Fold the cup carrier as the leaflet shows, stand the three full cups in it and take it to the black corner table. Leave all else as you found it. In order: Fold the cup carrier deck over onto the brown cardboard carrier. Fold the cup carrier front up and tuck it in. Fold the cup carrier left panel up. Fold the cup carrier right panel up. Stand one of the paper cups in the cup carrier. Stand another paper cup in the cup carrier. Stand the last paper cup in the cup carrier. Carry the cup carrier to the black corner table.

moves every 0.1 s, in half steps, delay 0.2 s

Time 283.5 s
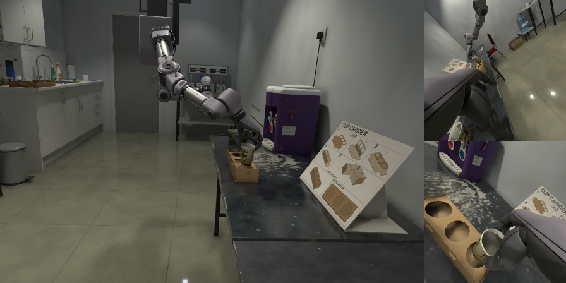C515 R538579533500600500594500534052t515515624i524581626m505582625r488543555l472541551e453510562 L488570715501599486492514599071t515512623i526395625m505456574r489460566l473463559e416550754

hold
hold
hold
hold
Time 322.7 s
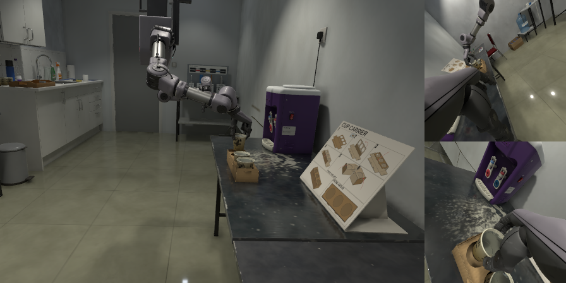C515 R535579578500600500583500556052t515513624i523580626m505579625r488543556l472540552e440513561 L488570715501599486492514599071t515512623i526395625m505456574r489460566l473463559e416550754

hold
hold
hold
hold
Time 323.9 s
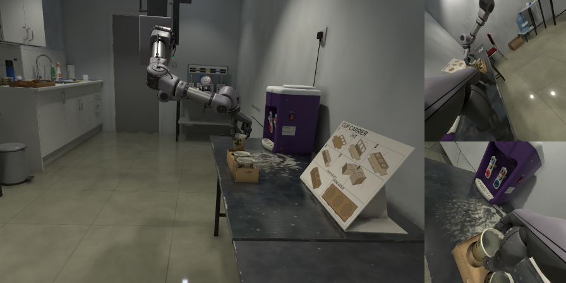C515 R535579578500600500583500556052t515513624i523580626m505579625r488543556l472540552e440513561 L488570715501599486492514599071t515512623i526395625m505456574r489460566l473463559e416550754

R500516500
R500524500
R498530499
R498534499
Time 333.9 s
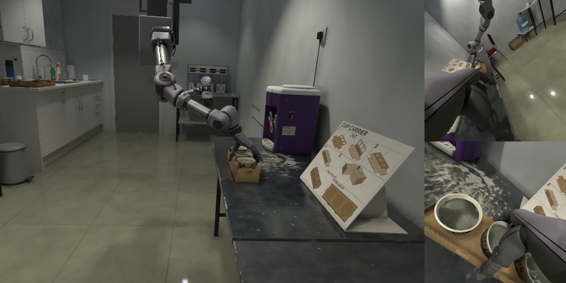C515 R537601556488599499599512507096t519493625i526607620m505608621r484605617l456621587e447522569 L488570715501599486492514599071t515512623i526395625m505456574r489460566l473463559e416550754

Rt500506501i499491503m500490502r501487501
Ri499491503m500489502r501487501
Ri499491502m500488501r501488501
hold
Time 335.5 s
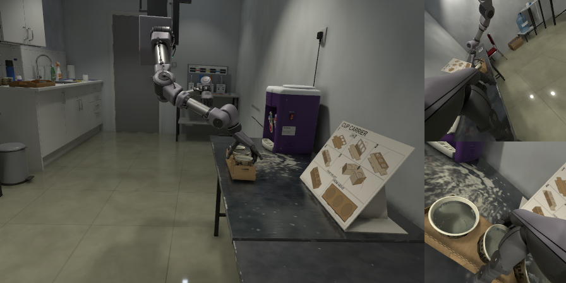C515 R536599556488599499599512507095t521486622i525597624m505596624r485595619l456621587e446520567 L488570715501599486492514599071t515512623i526395625m505456574r489460566l473463559e416550754

hold
hold
hold
hold
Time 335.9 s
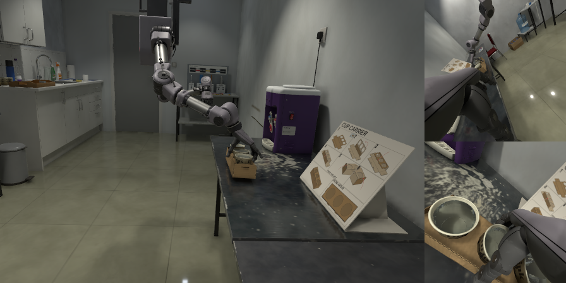C515 R536598556488599499599512507095t521486622i525597624m505596624r485595619l456621587e446520567 L488570715501599486492514599071t515512623i526395625m505456574r489460566l473463559e416550754

R504496498
hold
hold
hold
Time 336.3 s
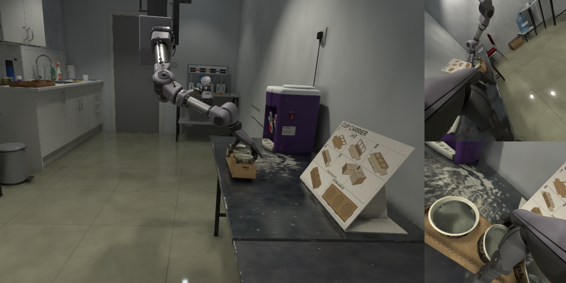C515 R537598556488599499599512507095t521486622i525597624m505596624r485595619l456621587e446520567 L488570715501599486492514599071t515512623i526395625m505456574r489460566l473463559e416550754

hold
hold
hold
hold
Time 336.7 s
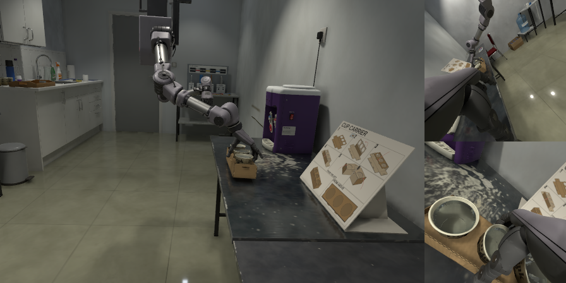C515 R537598556488599499599512507095t521486622i525597624m505596624r485595619l456621587e446520567 L488570715501599486492514599071t515512623i526395625m505456574r489460566l473463559e416550754

hold
hold
hold
hold
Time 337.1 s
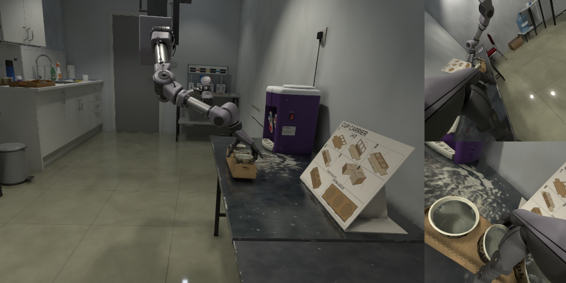C515 R537598556488599499599512507095t521486622i525597624m505596624r485595619l456621587e446520567 L488570715501599486492514599071t515512623i526395625m505456574r489460566l473463559e416550754

hold
R501494498
R501492498
R501486498
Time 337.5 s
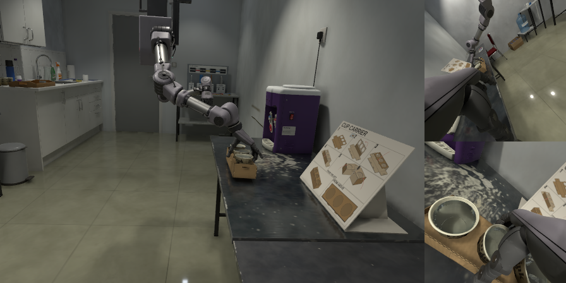C515 R537598556488599499599512507095t521486622i525597624m505596624r485595619l456621587e446520567 L488570715501599486492514599071t515512623i526395625m505456574r489460566l473463559e416550754

R503482499
R503478499
R501476498
R501474498
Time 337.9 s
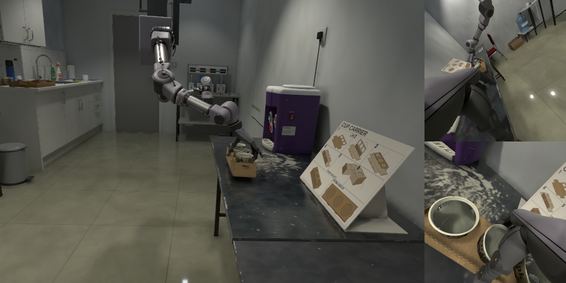C515 R537596556488599499599512507095t521486622i525597624m505596624r485595619l456621587e445518566 L488570715501599486492514599071t515512623i526395625m505456574r489460566l473463559e416550754

R501478498
R501484498
hold
R500494500
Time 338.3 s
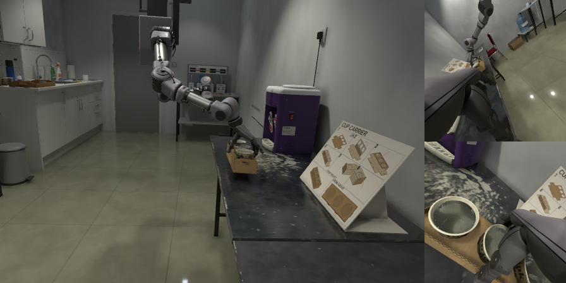C515 R537592556488599499599512507095t521486622i525597624m505596624r485595619l456621587e444516564 L488570715501599486492514599071t515512623i526395625m505456574r489460566l473463559e416550754

hold
hold
hold
hold
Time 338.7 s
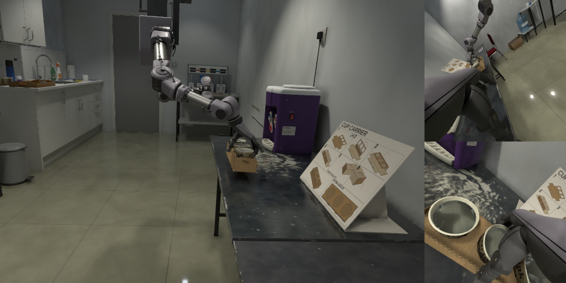C515 R537591556488599499599512507095t521486622i525597624m505596624r485595619l456621587e444516564 L488570715501599486492514599071t515512623i526395625m505456574r489460566l473463559e416550754

hold
hold
hold
hold
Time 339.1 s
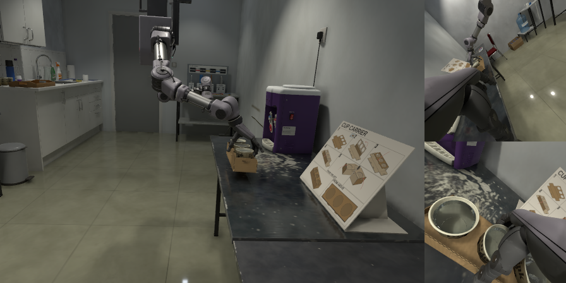C515 R537591556488599499599512507095t521486622i525597624m505596624r485595619l456621587e444516564 L488570715501599486492514599071t515512623i526395625m505456574r489460566l473463559e416550754

hold
hold
hold
hold
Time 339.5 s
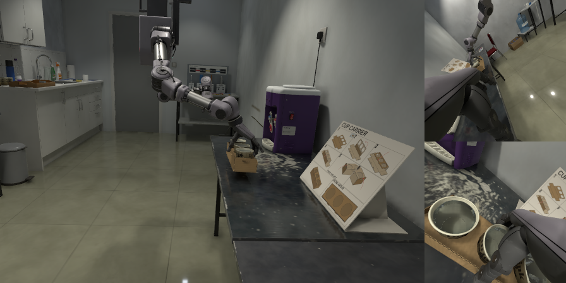C515 R537591556488599499599512507095t521486622i525597624m505596624r485595619l456621587e444516564 L488570715501599486492514599071t515512623i526395625m505456574r489460566l473463559e416550754

B500497500
B501491500
B503484500
B504477500
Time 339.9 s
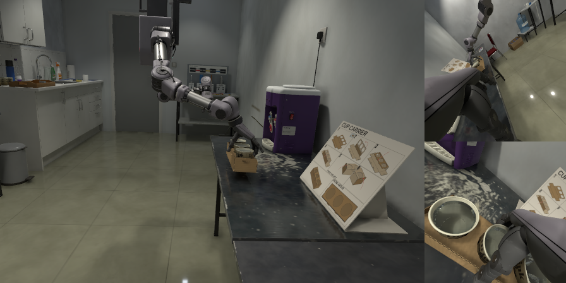C515 R537591556488599499599512507095t521486622i525597624m505596624r485595619l456621587e444516563 L488570715501599486492514599071t515512623i526395625m505456574r489460566l473463559e416550754

B505471500
B506465500
B507460500
B508454500
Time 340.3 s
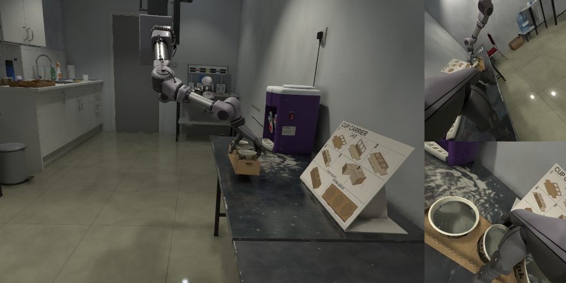C515 R539591546488599499599512507095t521486622i525597624m505596624r485595619l456621587e448516551 L491570705501599486492514599071t515512623i526395625m505456574r489460566l473463559e419550742

B508448500
B509444500
B510440500
B511435500
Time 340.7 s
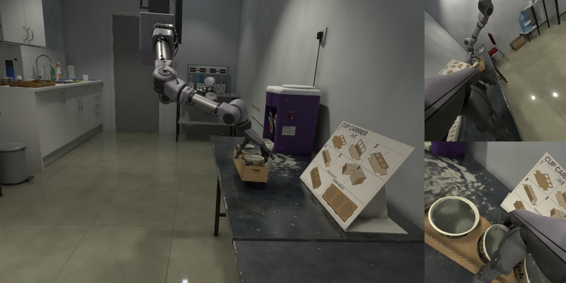C515 R544591529488599499599512507095t521486622i525597624m505596624r485595619l456621587e452516537 L496570689501599486492514599071t515512623i526395625m505456574r489460566l473463559e423550727

B511432500
B512429500
B513427501
B513425501
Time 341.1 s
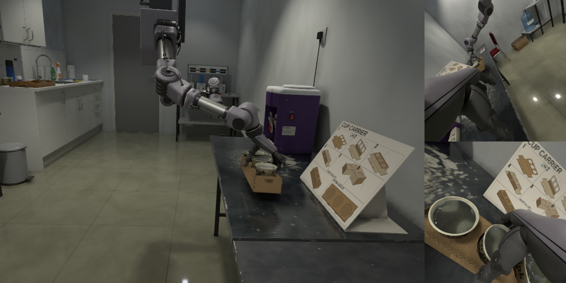C515 R552591500488599499599512507095t521486622i525597624m505596624r485595619l456621587e461516505 L503570660501599486492514599071t515512623i526395625m505456574r489460566l473463559e432550695

B513424500
B512423500
B513422500
B513423500
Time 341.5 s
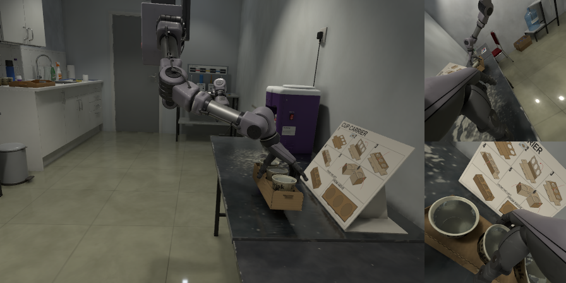C515 R561591471488599499599512507095t521486622i525597624m505596624r485595619l456621587e469516475 L512570630501599486492514599071t515512623i526395625m505456574r489460566l473463559e441550665

B513424500
R503496499 B512426500
B512427500
B511431500
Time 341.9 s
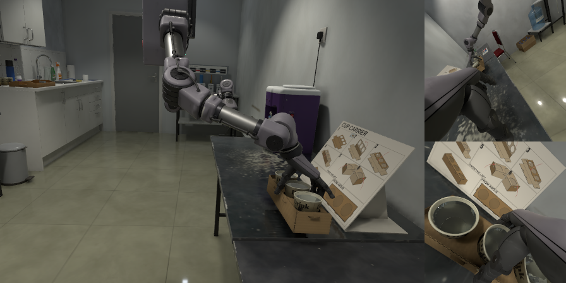C515 R568591444488599499599512507095t521486622i525597624m505596624r485595619l456621587e476516452 L520570603501599486492514599071t515512623i526395625m505456574r489460566l473463559e447550642

B511434500
B510439500
B510443500
B509447500
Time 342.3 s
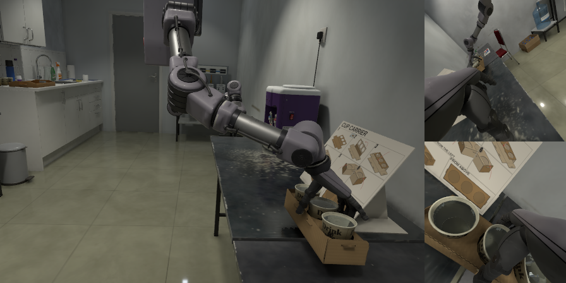C515 R577591412488599499599512507095t521486622i525597624m505596624r485595619l456621587e485516418 L528570572501599486492514599071t515512623i526395625m505456574r489460566l473463559e457550608

B508452500
B507458500
B506464501
B505470500
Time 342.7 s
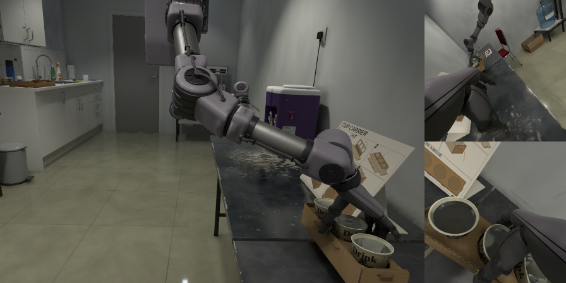C515 R583591392488599499599512507095t521486622i525597624m505596624r485595619l456621587e491516398 L534570551501599486492514599071t515512623i526395625m505456574r489460566l473463559e462550588

B504476500
B503482500
B502489500
hold
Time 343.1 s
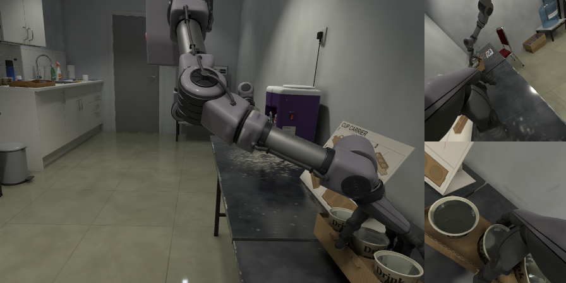C515 R586591381488599499599512507095t521486622i525597624m505596624r485595619l456621587e494516389 L537570540501599486492514599071t515512623i526395625m505456574r489460566l473463559e464550579

hold
hold
hold
hold
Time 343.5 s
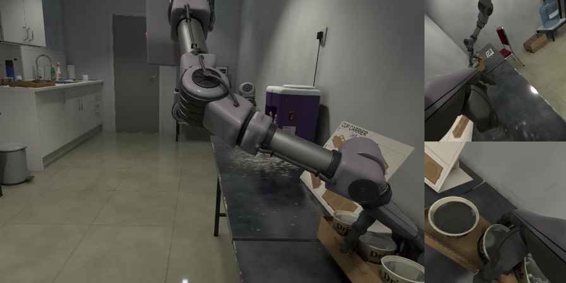C515 R587591379488599499599512507095t521486622i525597624m505596624r485595619l456621587e494516387 L538570538501599486492514599071t515512623i526395625m505456574r489460566l473463559e465550577

hold
hold
hold
hold
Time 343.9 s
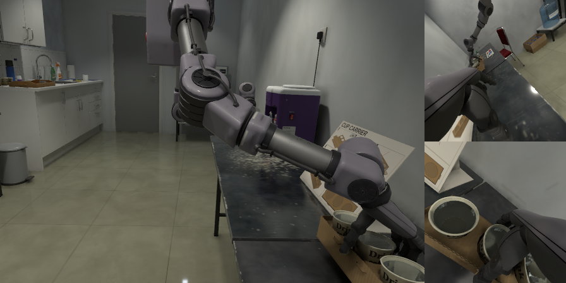C515 R587591379488599499599512507095t521486622i525597624m505596624r485595619l456621587e494516387 L538570538501599486492514599071t515512623i526395625m505456574r489460566l473463559e465550577

hold
hold
hold
hold
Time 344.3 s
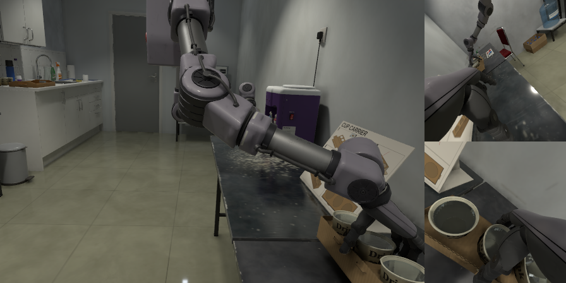C515 R587591379488599499599512507095t521486622i525597624m505596624r485595619l456621587e494516387 L538570538501599486492514599071t515512623i526395625m505456574r489460566l473463559e465550577

hold
hold
hold
hold
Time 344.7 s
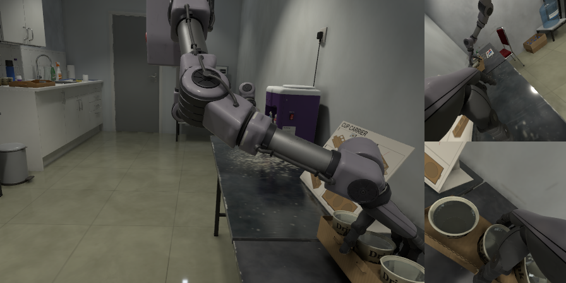C515 R587591379488599499599512507095t521486622i525597624m505596624r485595619l456621587e494516387 L538570538501599486492514599071t515512623i526395625m505456574r489460566l473463559e465550577

hold
hold
R501498498
R501500498
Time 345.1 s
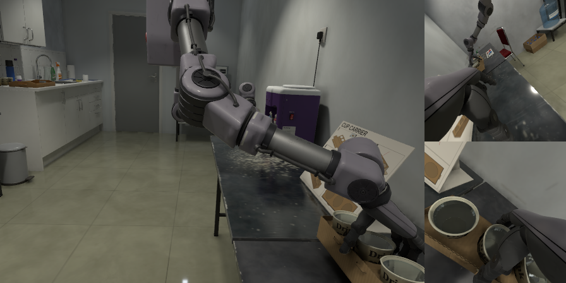C515 R587591379488599499599512507095t521486622i525597624m505596624r485595619l456621587e494516387 L538570538501599486492514599071t515512623i526395625m505456574r489460566l473463559e465550577

R501504498
R502508501
R502512501
R501514498
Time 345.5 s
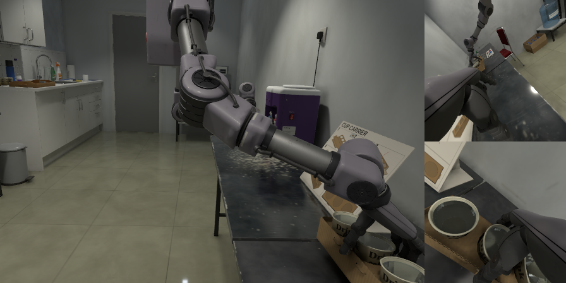C515 R587592379488599499599512507095t521486622i525597624m505596624r485595619l456621587e495516387 L538570538501599486492514599071t515512623i526395625m505456574r489460566l473463559e465550577

R501518498
R501518498
R503518499
R501516498
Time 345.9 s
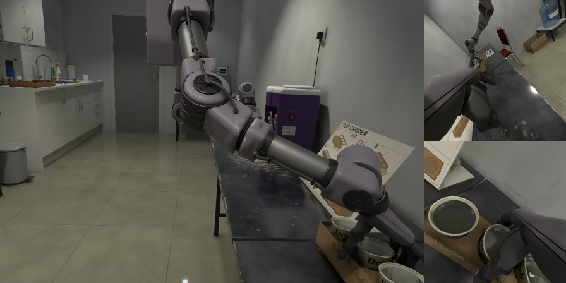C515 R587596379488599499599512507095t521486622i525597624m505596624r485595619l456621587e495519389 L538570538501599486492514599071t515512623i526395625m505456574r489460566l473463559e465550577

R501514498
R501510498
R501506498
hold
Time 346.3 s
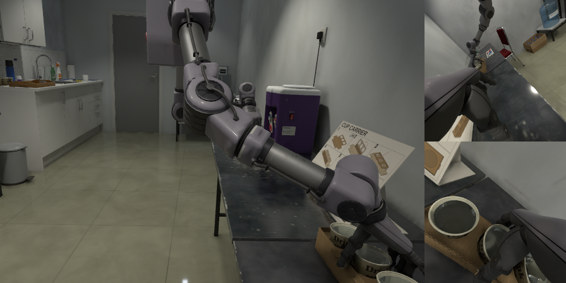C515 R587600379488599499599512507095t521486622i525597624m505596624r485595619l456621587e497521391 L538570538501599486492514599071t515512623i526395625m505456574r489460566l473463559e465550577

hold
R500500500
hold
hold
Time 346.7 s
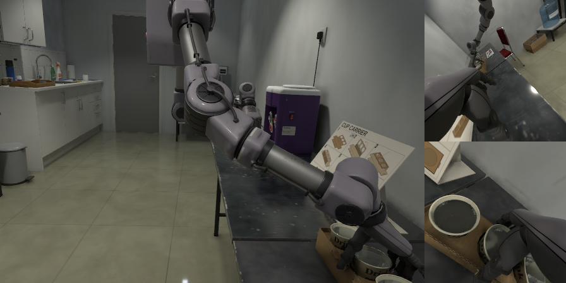C515 R587601379488599499599512507095t521486622i525597624m505596624r485594619l456621587e497522392 L538570538501599486492514599071t515512623i526395625m505456574r489460566l473463559e465550577

hold
hold
R501504498t499506502i500498500m500497500r500496500
Rt501500500i500500501m500499500r500500501
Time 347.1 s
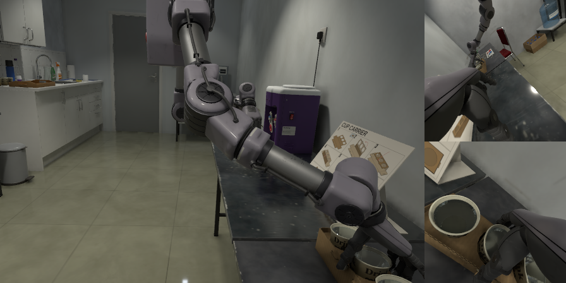C515 R587601379488599499599512507095t521486622i525597624m505596624r485594619l456621587e497522392 L538570538501599486492514599071t515512623i526395625m505456574r489460566l473463559e465550577

R500502500t500500501i500501500m500501500r500501500l500501499
Rt500501500
Ri500501499m500502500r500501500l500502498
Rt500502501i500502500m500502500r500502500l500502498
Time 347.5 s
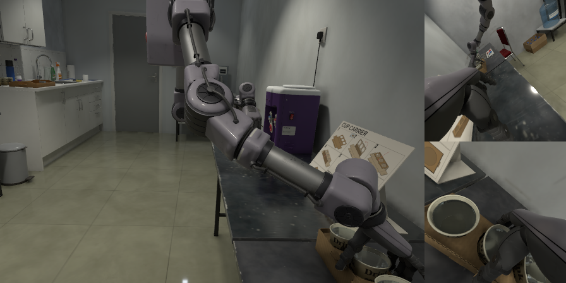C515 R587601379488599499599512507096t521483621i525597624m505596624r485595620l456621587e497522392 L538570538501599486492514599071t515512623i526395625m505456574r489460566l473463559e465550577

R500496500t499500500i500505500m500505500r500505500l500502498
R500488500t497498499i501509501m500509501r499506501l500502498
R500468500t494495496i501510498m500511499r499512500l500502498
R498448499t495494496i501510497m500511497r499513498
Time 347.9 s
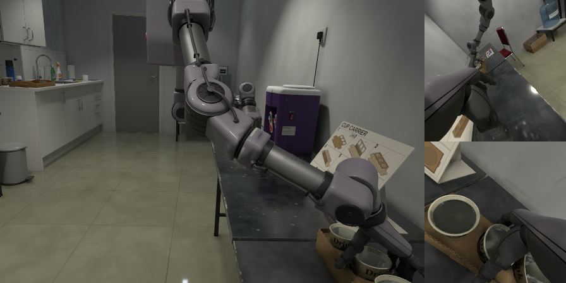C515 R586601379488599499599512507096t521482621i525600624m505599624r485598619l455623584e497522392 L538570538501599486492514599071t515512623i526395625m505456574r489460566l473463559e465550577

R497430498t497492496i501509495m500511495r499513495
R496422499t499491495i501510493m500511493r499512494l500501499
R496426499t500491493i501510492m500510493r499511493
R496438499t500490492i501511491m500511491r499510492
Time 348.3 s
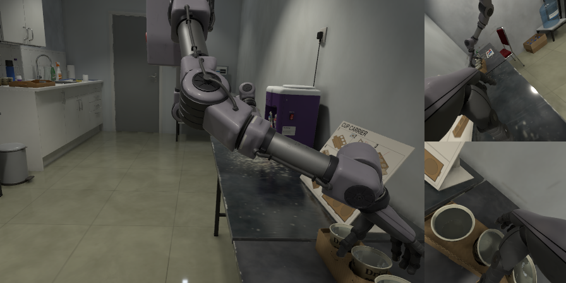C515 R586592378488599499599512507096t516477618i527612621m505612622r483612618l455625582e494516387 L538570538501599486492514599071t515512623i526395625m505456574r489460566l473463559e465550577

R497460501t499487491i501511491m500511491r499507494
R499476502t499487491i501511491m500511490r499508493
Rr499508493
R500498500t500498497r499507494
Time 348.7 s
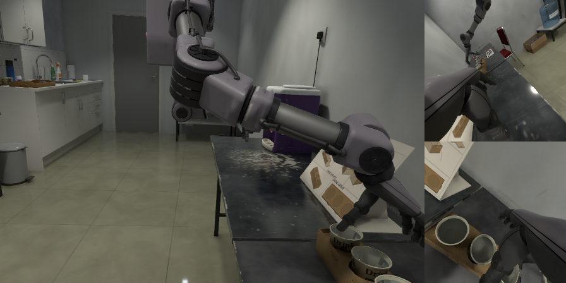C515 R586578378488599499599512507096t515465610i528627609m505628611r482625608l455625581e492505379 L538570538501599486492514599071t515512623i526395625m505456574r489460566l473463559e465550577

R500500500
hold
hold
hold
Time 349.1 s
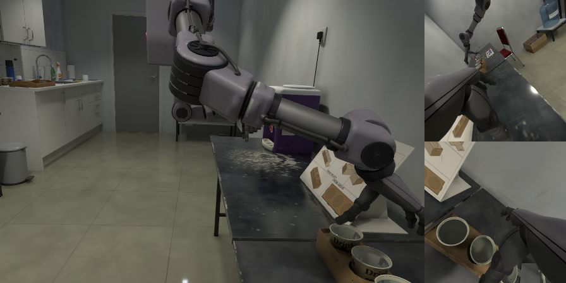C515 R585578379488599499599512507096t515462607i529632605m505633605r481633602l455625581e492505379 L538570538501599486492514599071t515512623i526395625m505456574r489460566l473463559e465550577

hold
hold
hold
hold
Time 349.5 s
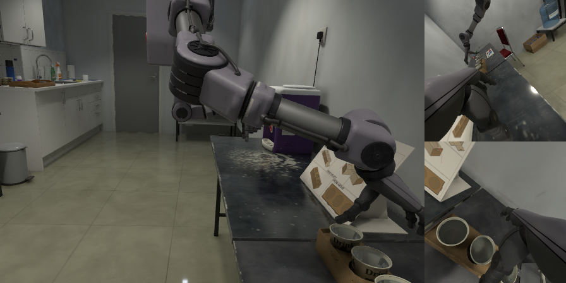C515 R585578379488599499599512507096t515462606i529632605m505633605r481633602l455625581e492505379 L538570538501599486492514599071t515512623i526395625m505456574r489460566l473463559e465550577

hold
hold
hold
hold
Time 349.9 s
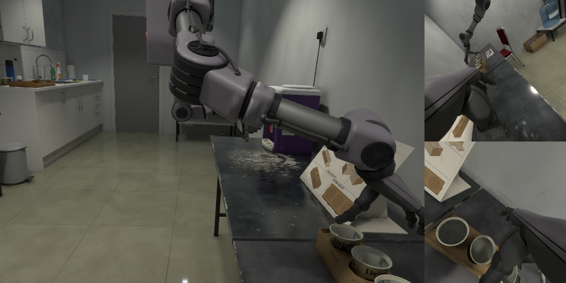C515 R586578379488599499599512507096t515462606i529632605m505633605r481633602l455625581e492505379 L538570538501599486492514599071t515512623i526395625m505456574r489460566l473463559e465550577

hold
hold
hold
hold
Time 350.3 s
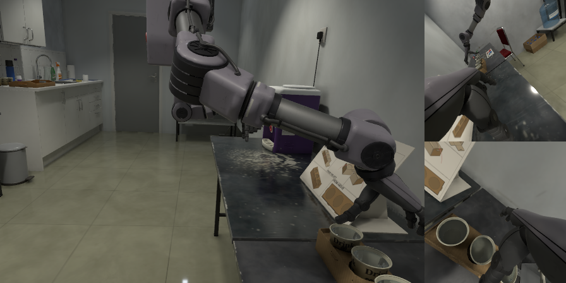C515 R586578379488599499599512507096t515462606i529632605m505633605r481633602l455625581e492505379 L538570538501599486492514599071t515512623i526395625m505456574r489460566l473463559e465550577

done
